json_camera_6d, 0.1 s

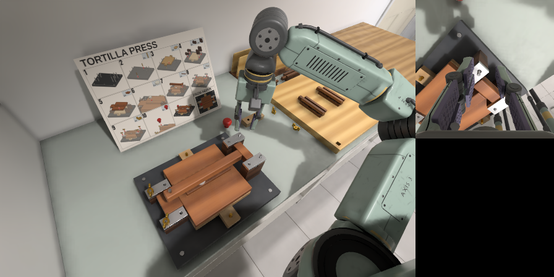R 108 -46 571, -3 64 77, 99 15 -8, 31. Base. Camera 1444, 3 -63 -78
{"arm": {"position": [0.108, -0.046, 0.571], "rotation": [0.169, -0.756, 0.633, 0.985, 0.151, -0.083], "gripper": 0.031}, "base": [0.000, 0.000, 0.000]}

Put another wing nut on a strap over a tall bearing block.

{"arm": {"position": [0.145, -0.080, 0.600], "rotation": [0.122, -0.768, 0.629, 0.992, 0.112, -0.055], "gripper": 0.031}, "base": [0.000, 0.000, 0.000]}
